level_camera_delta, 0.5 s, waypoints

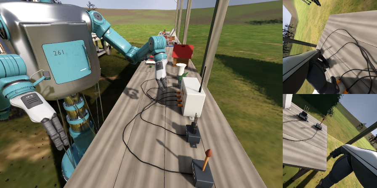R -271 297 284, 0 100 0, 80 0 -60, 96, tips 15 -12 123, 21 106 124, 4 106 125. L 119 302 600, 40 91 13, 19 -22 96, 24, tips 17 -20 106, 16 -74 108, 6 -44 74. Base. Camera 450, -1 49 87, 100 1 0

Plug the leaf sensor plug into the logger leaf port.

done
